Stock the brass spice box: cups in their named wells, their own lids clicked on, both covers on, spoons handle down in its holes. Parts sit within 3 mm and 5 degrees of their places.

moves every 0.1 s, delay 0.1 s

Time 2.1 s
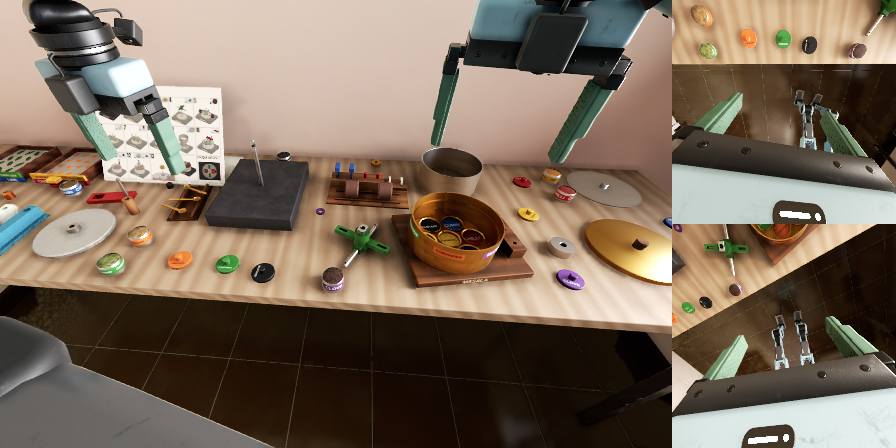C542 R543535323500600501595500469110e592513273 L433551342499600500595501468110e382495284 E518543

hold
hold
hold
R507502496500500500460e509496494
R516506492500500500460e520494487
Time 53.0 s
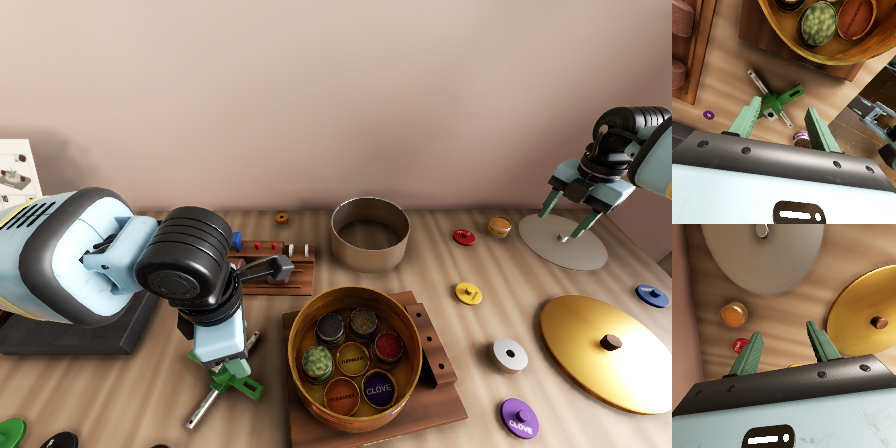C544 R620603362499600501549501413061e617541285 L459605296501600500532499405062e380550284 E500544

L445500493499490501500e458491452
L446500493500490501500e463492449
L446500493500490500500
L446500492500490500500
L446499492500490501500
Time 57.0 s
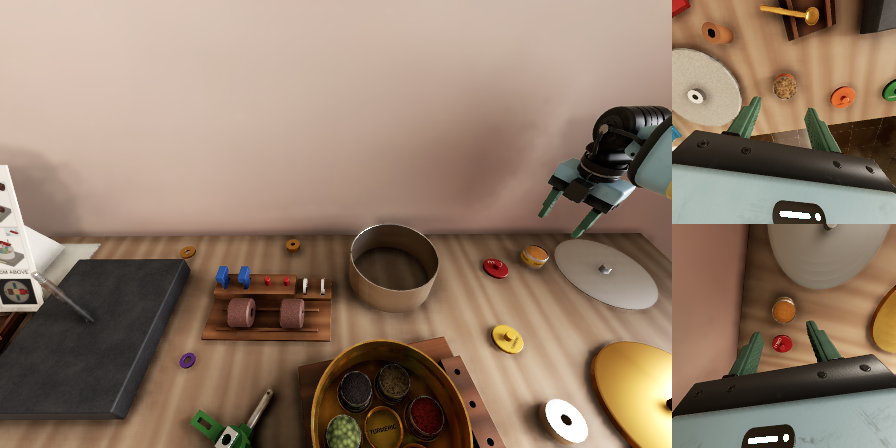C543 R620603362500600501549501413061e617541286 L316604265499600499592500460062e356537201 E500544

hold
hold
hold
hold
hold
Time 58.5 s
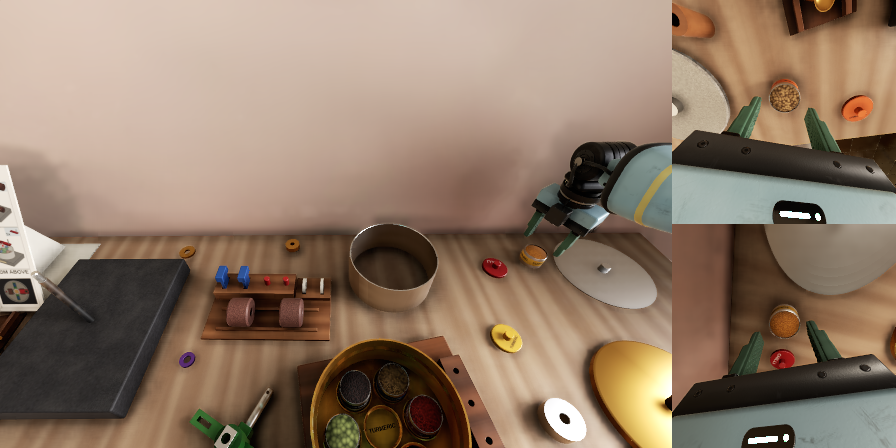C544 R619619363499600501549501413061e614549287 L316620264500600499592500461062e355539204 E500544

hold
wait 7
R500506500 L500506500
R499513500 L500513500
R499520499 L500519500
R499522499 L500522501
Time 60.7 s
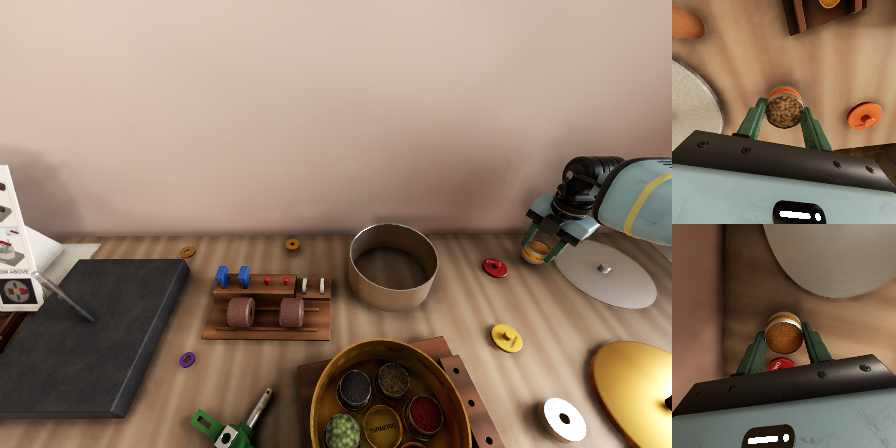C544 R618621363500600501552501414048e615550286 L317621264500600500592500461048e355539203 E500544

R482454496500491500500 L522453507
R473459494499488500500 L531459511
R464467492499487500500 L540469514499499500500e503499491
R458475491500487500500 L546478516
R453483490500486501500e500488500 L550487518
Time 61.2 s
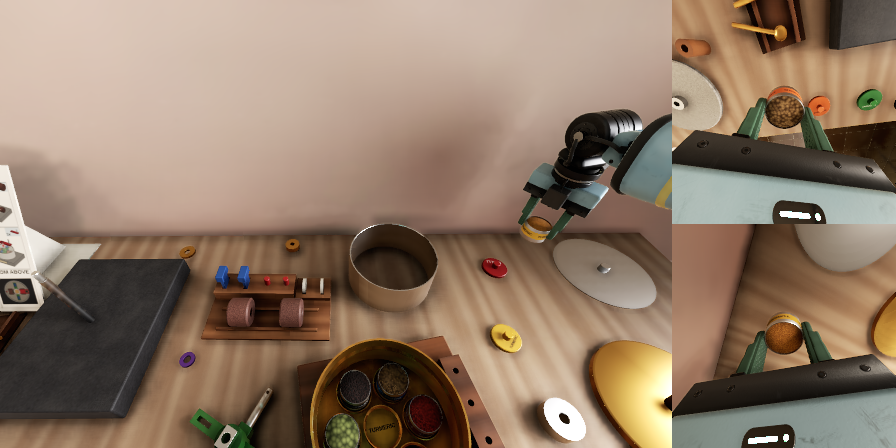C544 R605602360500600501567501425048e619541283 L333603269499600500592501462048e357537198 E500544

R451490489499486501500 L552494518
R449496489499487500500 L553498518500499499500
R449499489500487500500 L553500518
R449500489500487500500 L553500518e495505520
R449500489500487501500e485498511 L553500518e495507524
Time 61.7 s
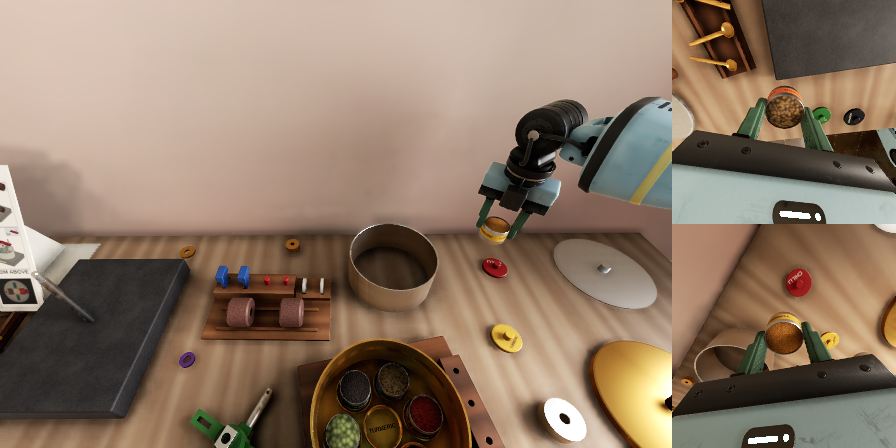C544 R578598354500600501583501445048e616538285 L361600279499600499593501463048e356536202 E500544

R449500489500487501500e482496512 L553500518e495506528
R450498490500487500500 L553499519501499499500e495504535
R451503489499489500500 L553502518e496507540
R455500490500492500500 L553500518500499500500
R466499492500495500500 L553499518
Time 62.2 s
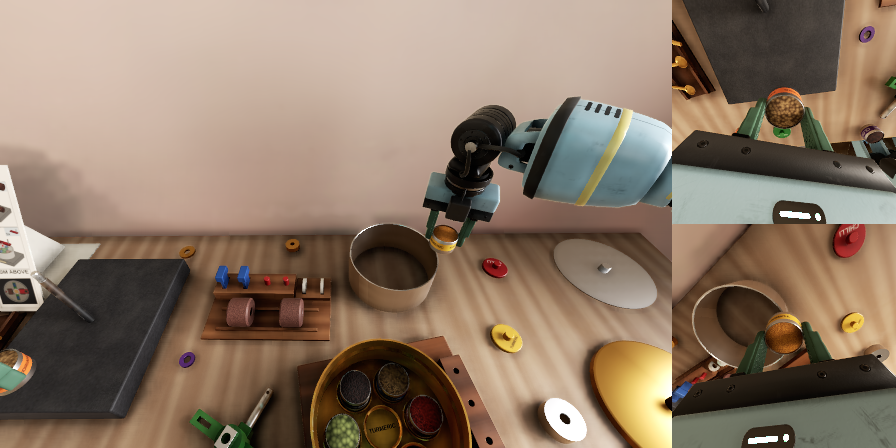C544 R551599348500600501594501465048e607537292 L390600288500600500593500464048e353539219 E500544

R478499495 L553500518
R490500498 L553500518500499499500
R497500500500500501500 L553500518
L553500518e518506557
L553500518
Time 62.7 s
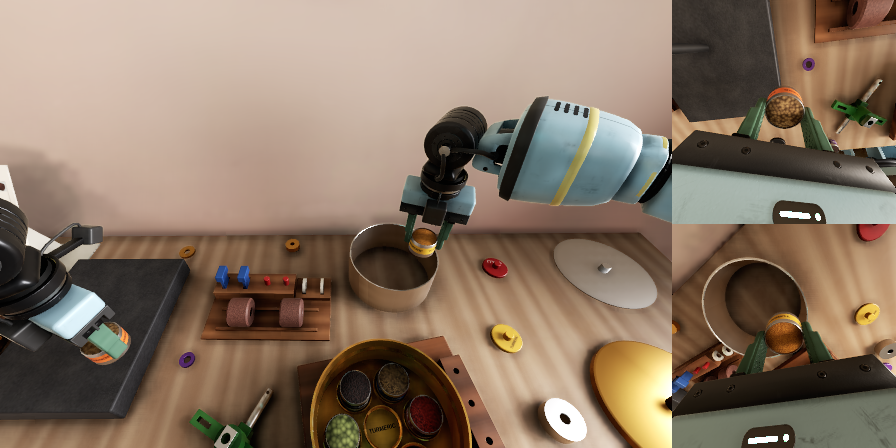C544 R542598346499600501595501468048e601537295 L419600298500600499594500465048e357545248 E500544

L552499518501499500500
L553500517
L553500517
L553500518e540503545
L553500518500499499500e543501541
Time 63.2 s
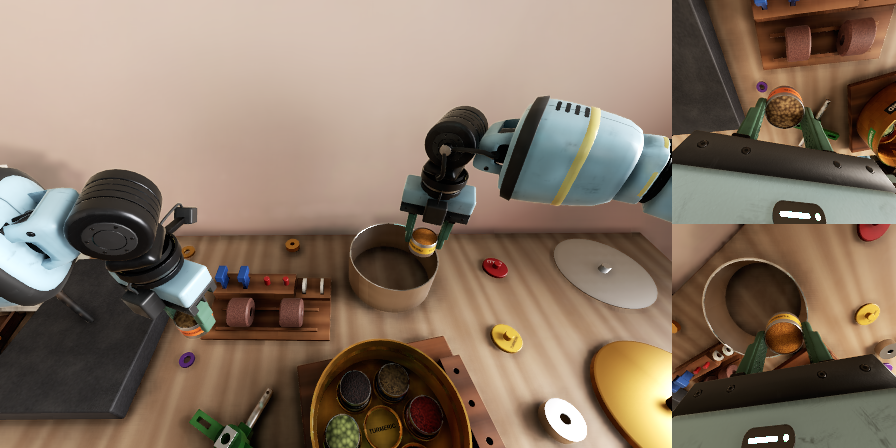C544 R542598346499600501595501468048e601537295 L448600307500600500594500466048e374548278 E500544

L553500518e545501537
L552500517
L552499518
L551500518
L548500516
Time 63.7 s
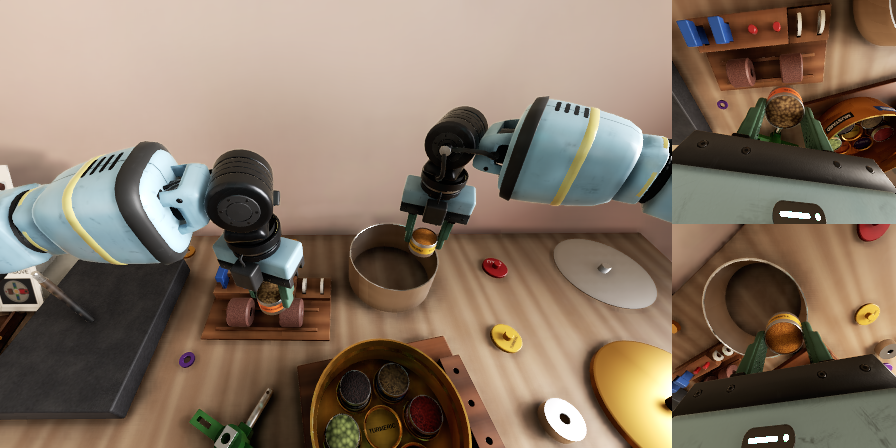C544 R542598346499600501595501468048e601537295 L480600318500600499594499467048e405550300 E500544

L536500512
L523499508
L510499504500499500500
L503500501
L500500500
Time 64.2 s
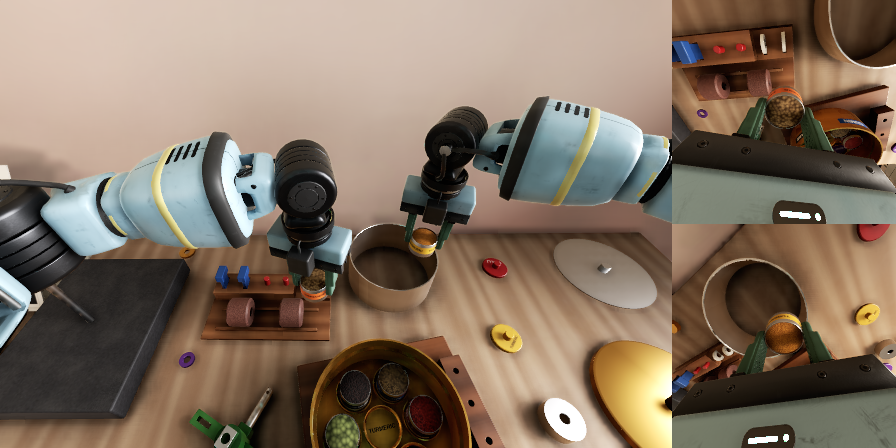C544 R542598346499600501595501468048e601537295 L491600321500600499595500468048e417550304 E500544

hold
B499500500
B493498500
B483494500
B471489500
R502498496 B460485500
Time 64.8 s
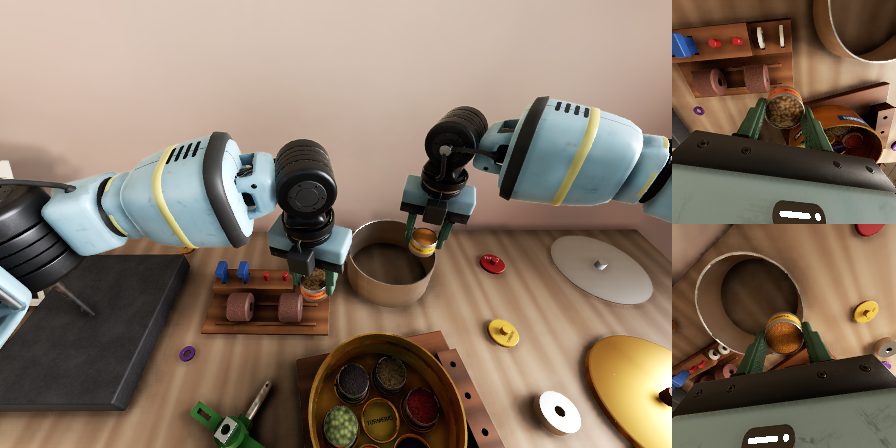C544 R543599346499600500595501468048e601537296 L491601321501600499595499467048e417550304 E500544

B451482500
B445480500
B441478500
B440478500
B442479500
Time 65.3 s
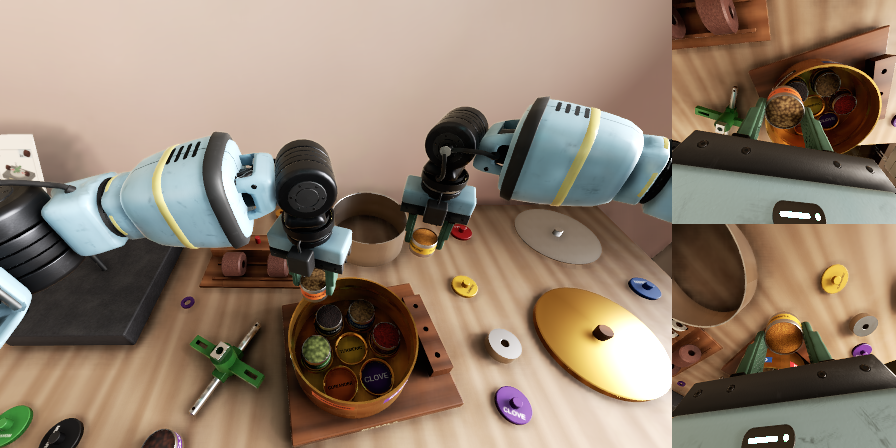C544 R543599346499600500595501468048e600537298 L491600321500600499595499467048e416550307 E500544

B447481500
B454483500
B463487500
B473490500
B485495500
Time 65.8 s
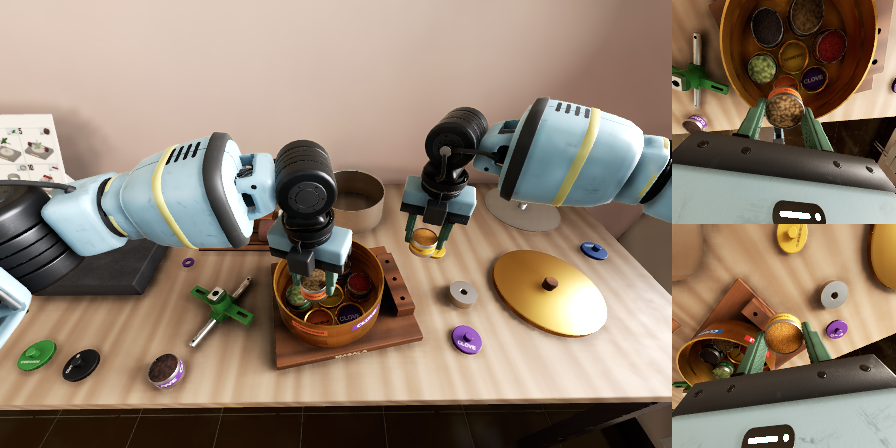C543 R542598346499600501595501468048e601537296 L491600321500600500595500467048e416550304 E500544

hold
hold
hold
hold
hold
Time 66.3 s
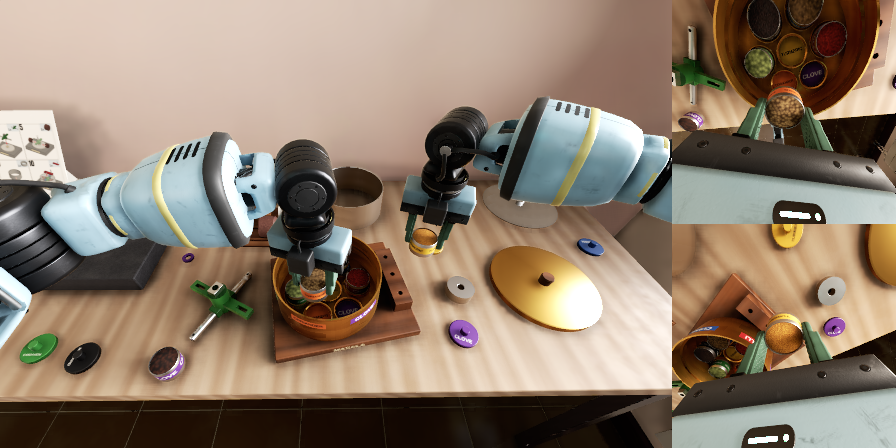C544 R543599346499600500595501468048e602537295 L491600321500600499595499467048e417550303 E500544

hold
hold
hold
hold
hold
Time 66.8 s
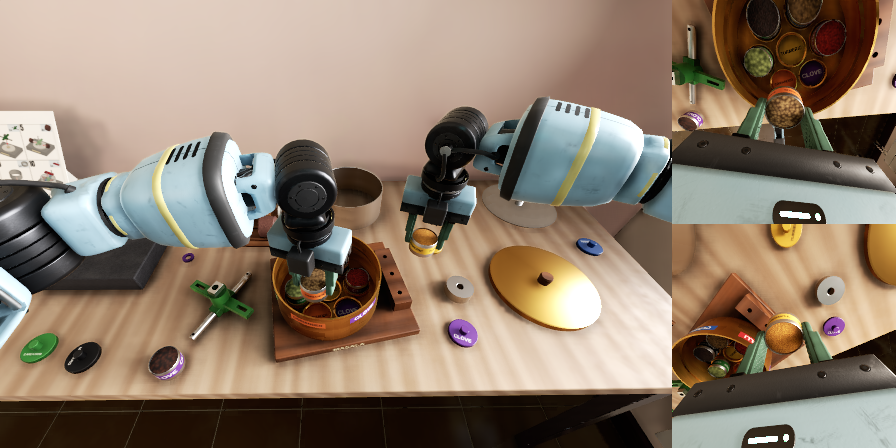C544 R543599346499600501595501468048e601537295 L491600321500600499595500467048e417550304 E500544

hold
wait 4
L500509500
L499519501
L499533502
L499542502
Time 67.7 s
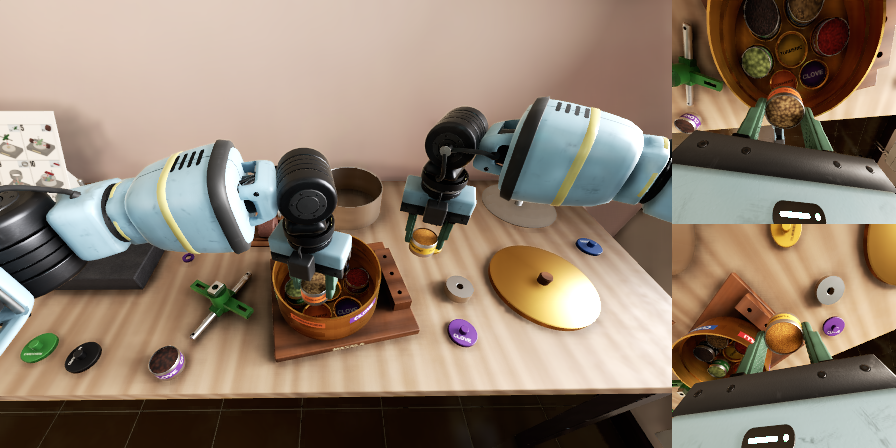C544 R543599346499600501595501468048e601537295 L491606322500600499595500467048e416554303 E500544

L499541501
L500534500
L500523499
L500513500
L500505500
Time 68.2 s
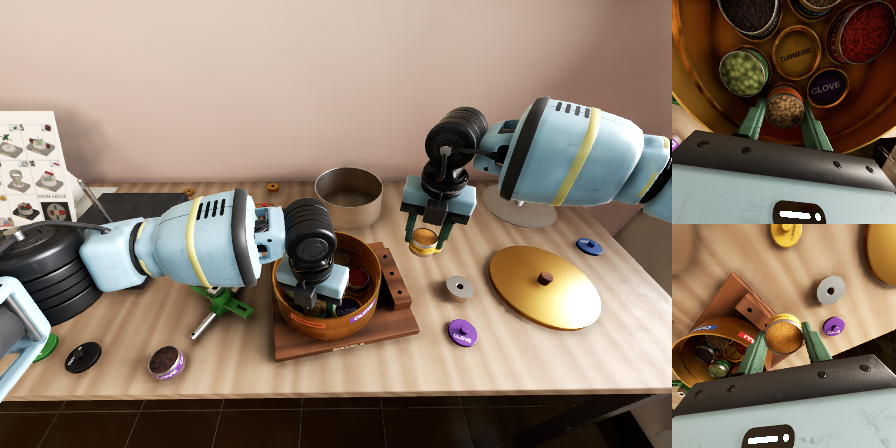C544 R543598346499600501595501468048e601537295 L491623321500600499595500467048e417562301 E500544

L500502500500501500510
L500501500500501500507
L500501500500500500500
hold
L500498500
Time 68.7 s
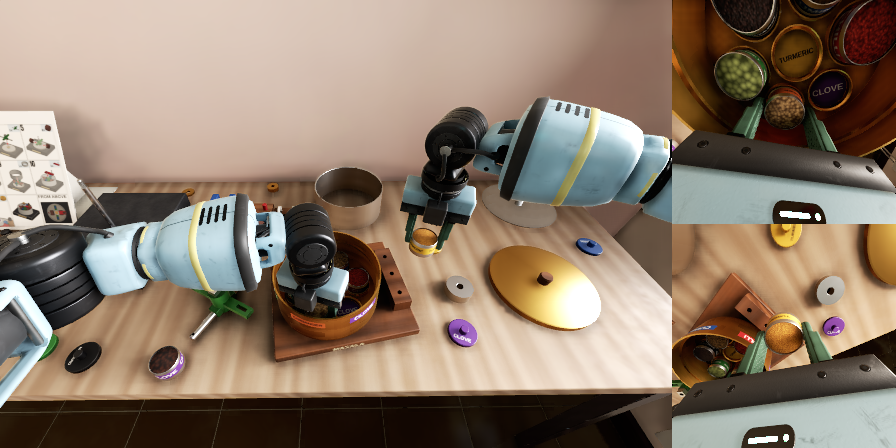C544 R543599346499600501595501468048e601537295 L491625322500600499594499467055e417563301 E500544

L500490500e499492502
R499500500 L499480500e498487503
R494500499 L499469500e498483503
R487500497 L498461500e497480503
R477499495 L489465496500499500500e489482500
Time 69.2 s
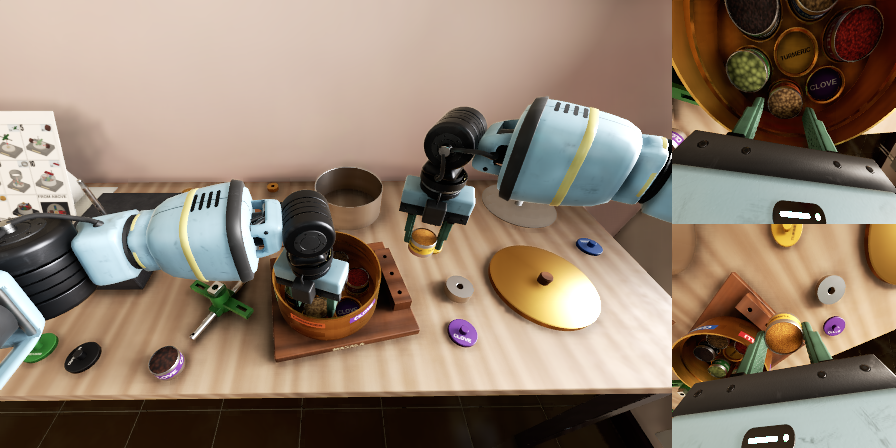C544 R541599346499600500595501468048e601537296 L490617322500600500594500467055e416558302 E500544

R468500494 L478476492499498500507e477488495
R461499493 L464486489499496500500
R459499492 L454493486500494500500
R459500492 L450498484500493500500
R459500492 L450500483500492500500
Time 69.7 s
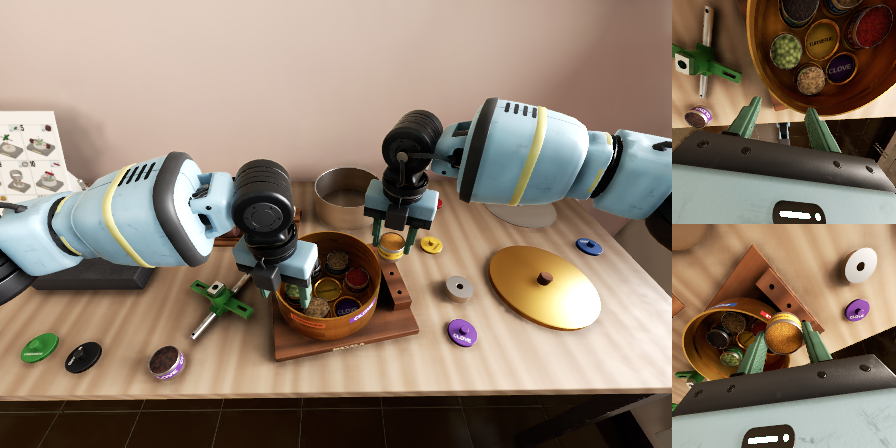C544 R522599342499600500595501468048e586537301 L473605317501600500596499474062e396553295 E500544

R459501492 L451500483500492500500
R459502492 L451500484499493500500e458494468
R462503493 L450502484499493501500
R468504493 L450503484500493501500
R478504495 L452507485500493500500
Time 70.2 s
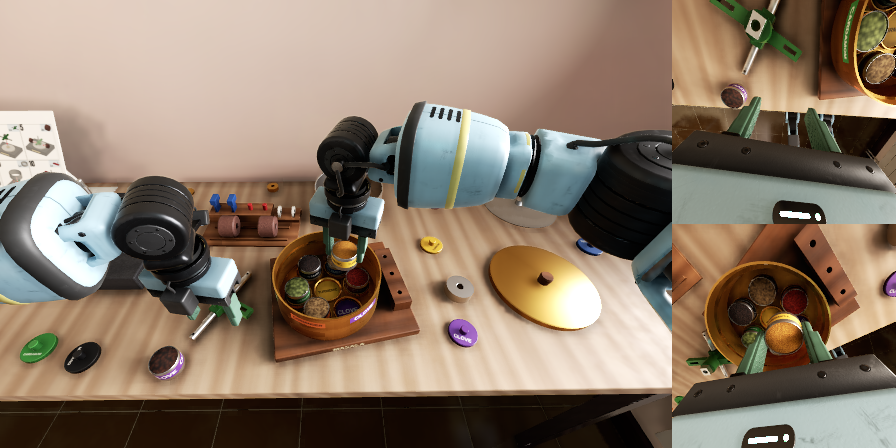C544 R501599338499600500595501468048e569538305 L446605307500600500599500488062e373550276 E500544

R488506497 L454514485500493500500
R495504499 L461524487500493500500
L470530490500495500500
L483527494499497501500
L493520498
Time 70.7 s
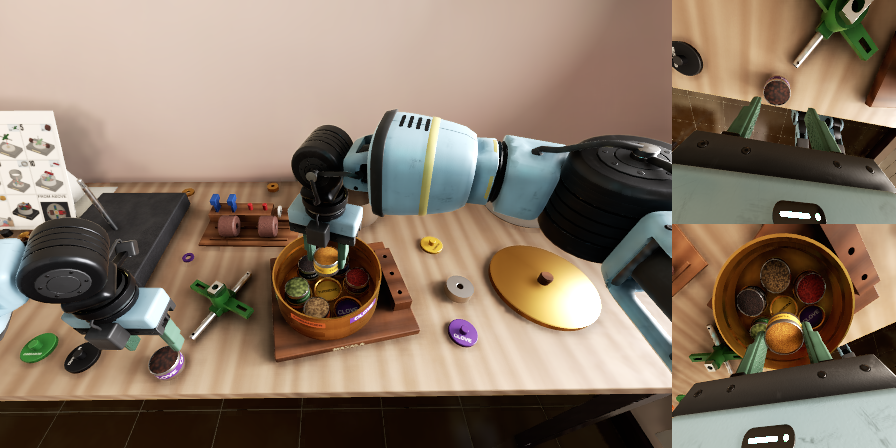C544 R496601337499600500595501468048e566539305 L426614301501600500600499498062e362551260 E500544

L499511500
hold
hold
hold
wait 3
R500508501 L500506501
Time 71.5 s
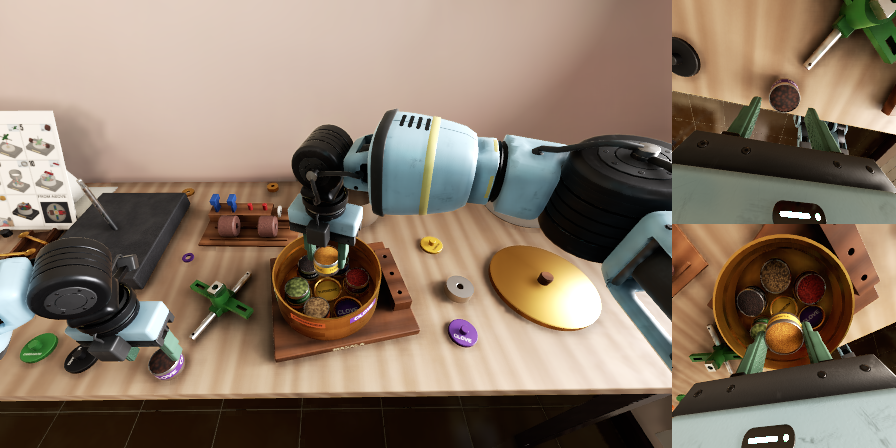C544 R496601337499600500595501468048e566539305 L425620301500600499600500500062e362553258 E500544

R500518501 L500513501501500499500
R500530501500501499500 L500520500e502503501
R500538501 L500522500
R500537501 L500517501
R501530500 L500512500500501500476
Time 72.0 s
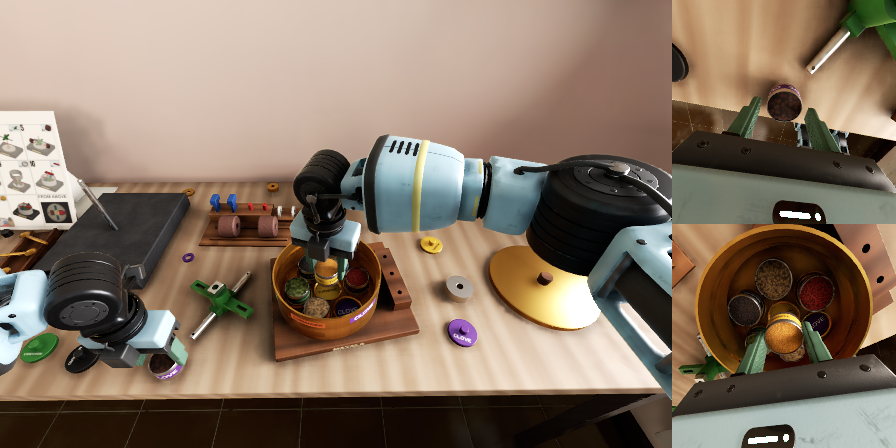C544 R496613338500600500594500467048e565546305 L425627301501600500600499500062e362555259 E500544

R500519500
R500512500 L500502499500499500500
R500505500 L500500500500499500500
R500502500500500500510 L500498500
R500501500500500500507 L500490500
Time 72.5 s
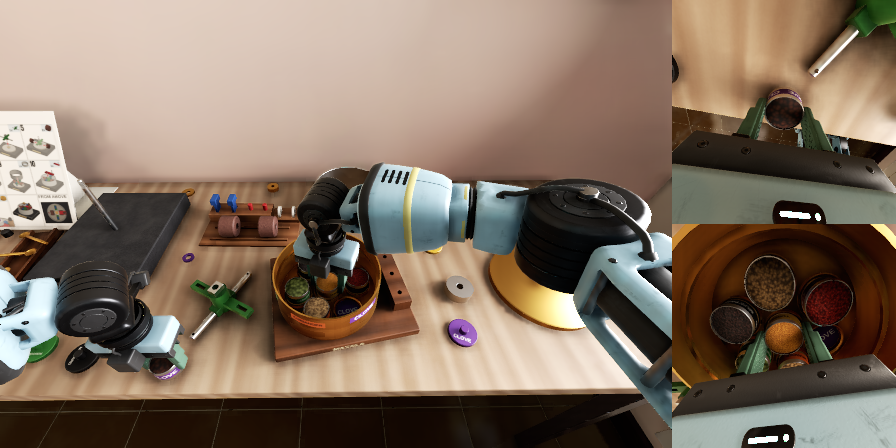C544 R496623338500600501594500467048e564551305 L425630301501600500600499500048e363556259 E500544

L501479500500499500500
L506465501500497500500
R500498499 L512454504500494500500
R500491500 L522452507500490500500
R502481501 L532458510500488500500e517490532
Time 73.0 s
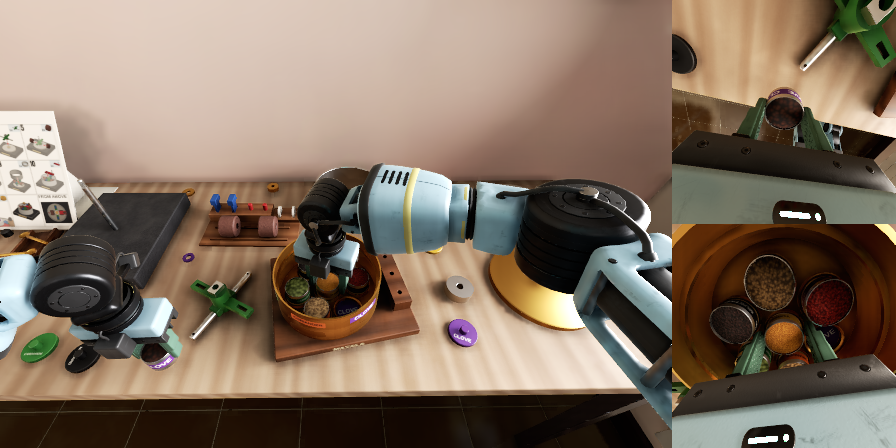C544 R496623338500600501594500467055e564551305 L427616302501600500600499504048e363552261 E500544

R508470505 L541468512499488500500e525493541
R516463509500500500473 L547477514499487500500e532497545
R527467515500501500500 L551487515500487500500e538500545
R537475521500503500500 L553493516500487500500
R543485524500505500500e526489497 L553498516500487500500
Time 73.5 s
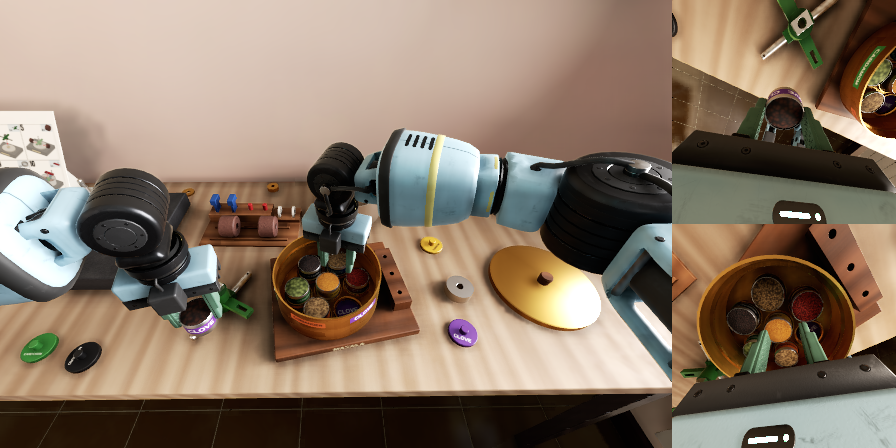C544 R505607343500600501594500466028e573542304 L452600309500600499595500530048e383550286 E500544

R545491525499507500500 L553499517501487500500
R545496526500507500500 L553499517501487499500
R545498526500507500500 L553500516500487499500
R545499525500507500500 L553500515500487499500
R545500525500507500500 L553501516501487500500e551498518
